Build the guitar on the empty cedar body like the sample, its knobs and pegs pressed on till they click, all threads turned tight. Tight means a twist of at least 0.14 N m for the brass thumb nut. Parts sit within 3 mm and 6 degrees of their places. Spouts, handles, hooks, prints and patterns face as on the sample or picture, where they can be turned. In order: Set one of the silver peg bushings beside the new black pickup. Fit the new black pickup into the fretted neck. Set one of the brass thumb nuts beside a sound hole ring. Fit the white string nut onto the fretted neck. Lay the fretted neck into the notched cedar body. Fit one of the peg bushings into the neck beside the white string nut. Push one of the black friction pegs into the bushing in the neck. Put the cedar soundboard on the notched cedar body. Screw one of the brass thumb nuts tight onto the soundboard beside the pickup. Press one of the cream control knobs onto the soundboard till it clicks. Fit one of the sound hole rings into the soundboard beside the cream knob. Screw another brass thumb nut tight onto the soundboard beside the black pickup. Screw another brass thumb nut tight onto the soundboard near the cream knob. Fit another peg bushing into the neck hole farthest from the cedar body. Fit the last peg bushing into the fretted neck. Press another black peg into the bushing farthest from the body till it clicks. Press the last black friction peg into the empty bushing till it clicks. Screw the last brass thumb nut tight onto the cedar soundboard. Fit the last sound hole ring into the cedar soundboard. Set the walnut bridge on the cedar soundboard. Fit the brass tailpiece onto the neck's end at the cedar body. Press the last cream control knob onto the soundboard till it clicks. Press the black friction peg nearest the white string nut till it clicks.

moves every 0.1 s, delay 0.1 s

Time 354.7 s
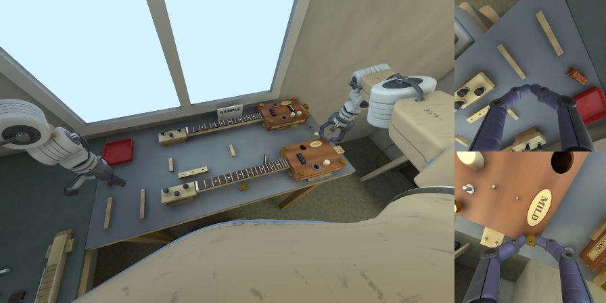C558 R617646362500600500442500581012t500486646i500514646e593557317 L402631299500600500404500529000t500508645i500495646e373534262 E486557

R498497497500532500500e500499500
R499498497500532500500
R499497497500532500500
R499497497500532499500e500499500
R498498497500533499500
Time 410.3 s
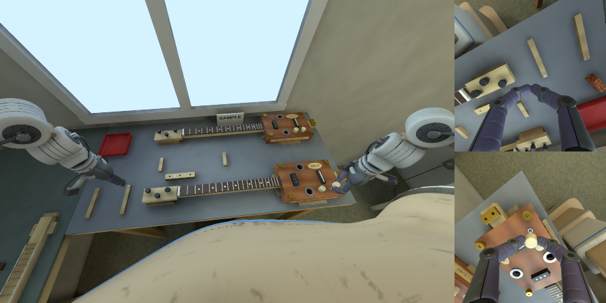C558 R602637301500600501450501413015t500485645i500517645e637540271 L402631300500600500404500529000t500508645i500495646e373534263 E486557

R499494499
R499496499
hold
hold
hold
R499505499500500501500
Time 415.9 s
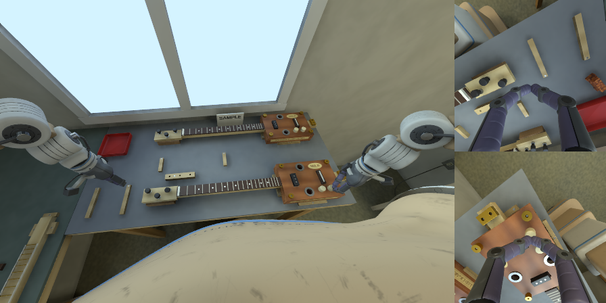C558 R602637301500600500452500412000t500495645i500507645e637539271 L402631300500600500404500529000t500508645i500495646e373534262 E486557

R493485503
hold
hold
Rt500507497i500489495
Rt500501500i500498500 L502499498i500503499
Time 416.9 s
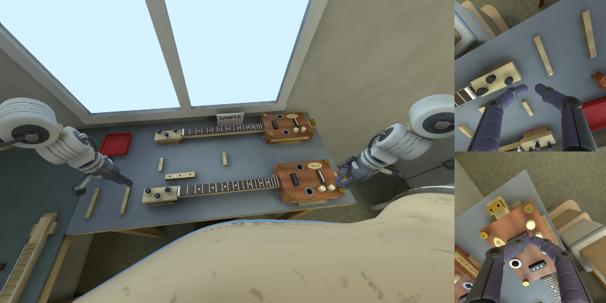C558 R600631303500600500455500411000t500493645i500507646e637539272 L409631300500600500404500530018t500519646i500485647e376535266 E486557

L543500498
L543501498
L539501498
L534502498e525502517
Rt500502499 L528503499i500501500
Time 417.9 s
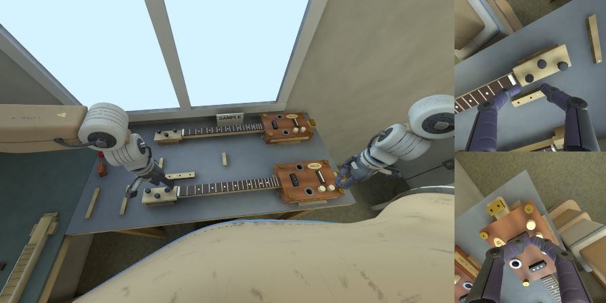C558 R600632302500600500455500411000t500493645i500507646e636539272 L440635299500600500404500529032t500525646i500476647e396540282 E486557

Rt500503499
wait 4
L498499498
L497499498
hold
hold
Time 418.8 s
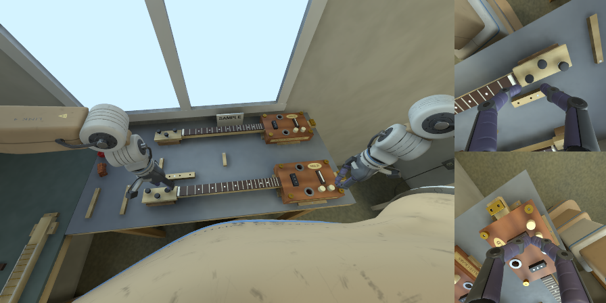C558 R600632302500600500455500411000t500494645i500507646e636539272 L440635299500600500404500529032t500525646i500476647e396540282 E486557

hold
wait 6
L499504496507500499500
L499508493514500498500
L499510492517500497500
L499511492518500496500
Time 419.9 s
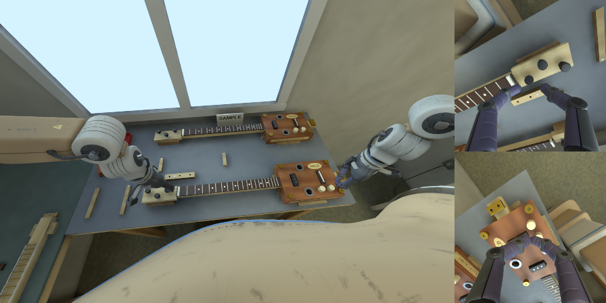C558 R600632302500600500455500411000t500494645i500507646e636539272 L440638298502599516404498529032t500525646i500476647e391544278 E486557

L499510494515500497500
L500510496511500498500
L500509499506500499500
L499507501
L500505501
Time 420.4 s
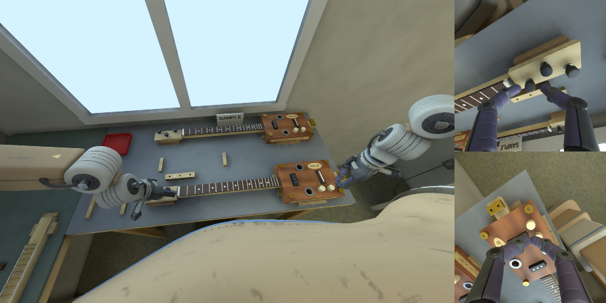C558 R600632303500600500455499411000t500494645i500507646e636539272 L440643297505595532404496529032t500525646i500476647e387551275 E486557

L500504501t500495500i500506500
L500503500
L499502500t500495500i500506500
Lt500495500i500506500
L500500499t500495500i500506500
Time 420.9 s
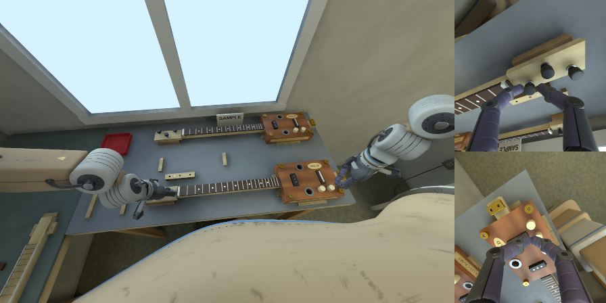C558 R600632303500600500455500411000t500494645i500507646e636539272 L440646298506595532404496529021t500520646i500482647e387553274 E486557

Lt500495500i500501499
Lt500499500i500503499
L499499499t500492497i500513495
Lt500485493i500524489
Lt500480491i500530485
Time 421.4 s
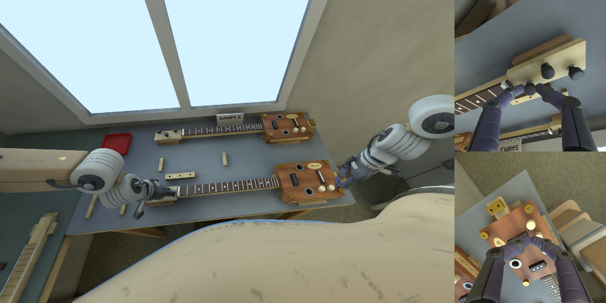C558 R600632303500600500455500411000t500494645i500507646e636539272 L440646298506595532404496529015t500516646i500484647e387553274 E486557

Lt500481491
hold
L500498500497500500500
L500497501493500501500
L500497502491500502500
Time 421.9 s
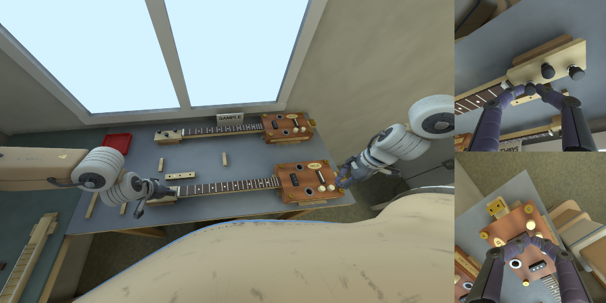C558 R600632303500600500455500411000t500494645i500507646e636539272 L440646299506595529404497529013t500515646i500485646e388553275 E486557

L500497502489500502500
L500497502489500502500
L500497502489500502500
L499497502489500502500e514492510
L500497502490500502500
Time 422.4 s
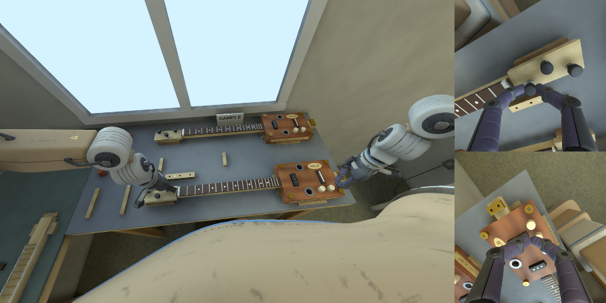C558 R600631302500600500455500411000t500494645i500507646e636539272 L440645300502600508404499529013t500515646i500485646e395548280 E486557

Rt500502500 L500497501493500501500
L500497500496500501500
Rt500502499i500497499 L499498499498500501500
L499498499499500500500
hold
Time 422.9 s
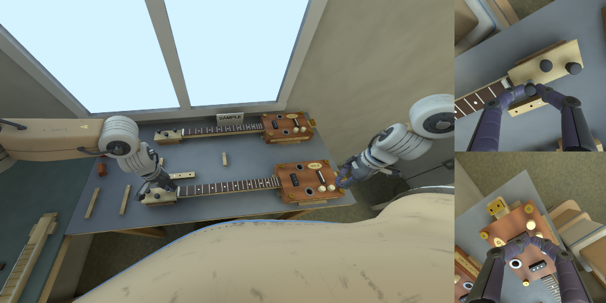C558 R600631302500600500455500411000t500494645i500508646e636539272 L441645300500600500404500530013t500515646i500485646e398547282 E486557

hold
L499499499t500479490i500531484
L499500499t500478489i500533482
L499501499i500534481
L499501498
L499502498
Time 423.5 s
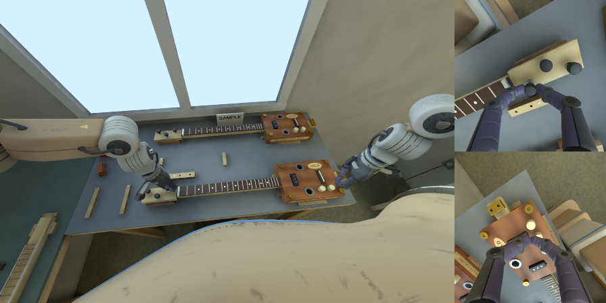C558 R600631302500600500455500411000t500494645i500508646e636539272 L440645300500600500404500529013t500515645i500485646e398547282 E486557

hold
hold
L499500498t500483492i500526487
L499498498t500494498i500510497
Lt500501500i500499500
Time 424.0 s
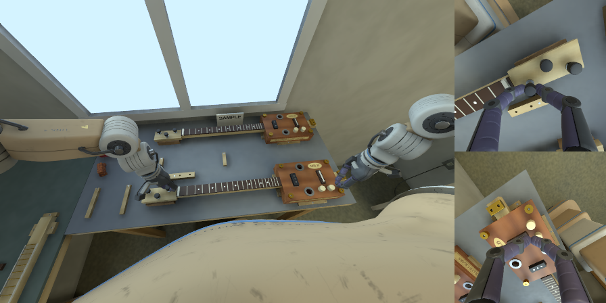C558 R600631302500600500455500411000t500494645i500508646e636539272 L440645300500600500404500530013t500515645i500485646e398548282 E486557

L499497498t500503500i500497500
L499492498t500504500i500496500
Rt500503500i500496499 L500486499t500497499i500507498
L500487499t500487495i500521492
Rt500503499 L499491499t500478491i500532484
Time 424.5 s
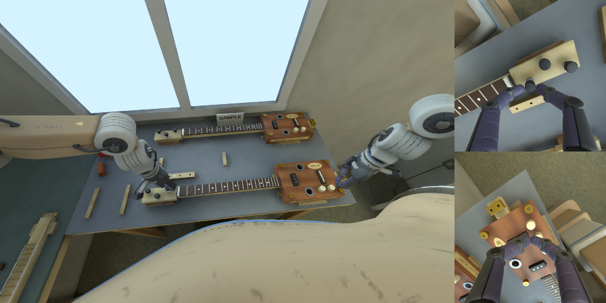C558 R600631302500600500455500411000t500494646i500508646e636539272 L441641300500600500404500530015t500517645i500485646e398546282 E486557

Lt500499502i500501502
Ri500495498 Lt500503504i500496505
Ri500496498 L500500499t500501503
Lt500497501i500502502
L500500498t500495500i500504500
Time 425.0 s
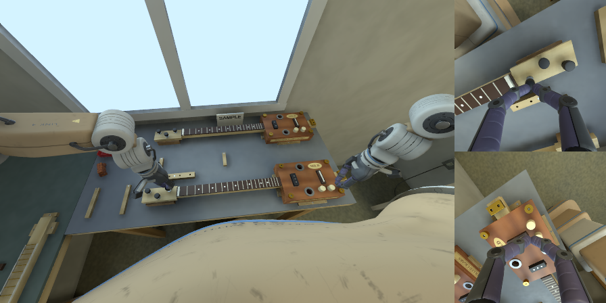C558 R600631302500600500455500411000t500494646i500507646e636539272 L441640300500600500404500529002t500511646i500492647e397544282 E486557

L499501498t500495500
L499502499t500492497i500512495
L498504499t500490495i500516493
L499506499t500483491i500525486
L499507498t500477486i500533478
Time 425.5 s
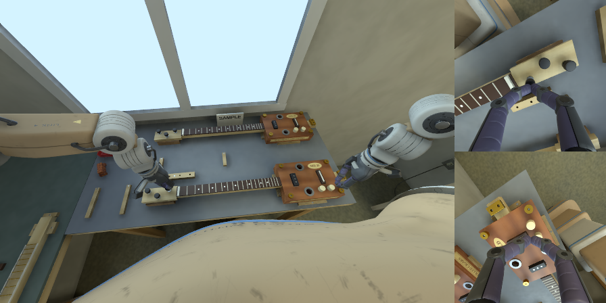C558 R600631303500600500455500411000t500494646i500508646e636539272 L440641301500600500404500530000t500508646i500497646e397545282 E486557

L499509497
Rt500502499 L500510497t500478487i500530480
L501511496t500482491i500524486
L500510497t500483491i500522487
L499511497t500482491i500523487
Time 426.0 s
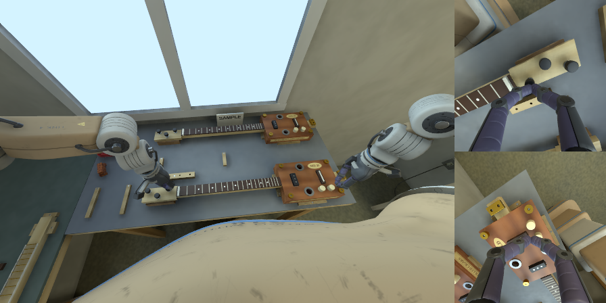C558 R600631303500600500455500411000t500494646i500507646e636539272 L440643301500600500404500529000t500508646i500498645e398546282 E486557

L499513496t500481490i500524486
Ri500497499 Lt500480490i500525486
Lt500479489i500526485
Lt500478489i500527484
Li500528483
R498497499 L499511496t500477488i500529482
R496493501500499500500 L499505496t500476487i500530481
R493488504500498500500 L499497496
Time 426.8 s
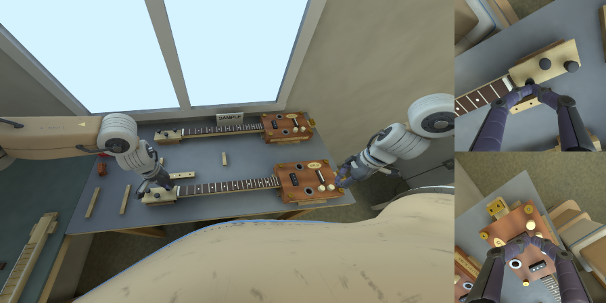C557 R599631303500600500455500411000t500494646i500508646e636539273 L440643301500600501404499529000t500508645i500498644e398547283 E486557

R485487509500497500500 L499484497500498500500
R477489513500495500500 L498471497500496500500e496479500
R469492519500492500500 L487466497500493500500
R463495525500490500500 L473468498500489500500e478472488
R458498528500490500500e469498551 L458479498500487500500e470477480
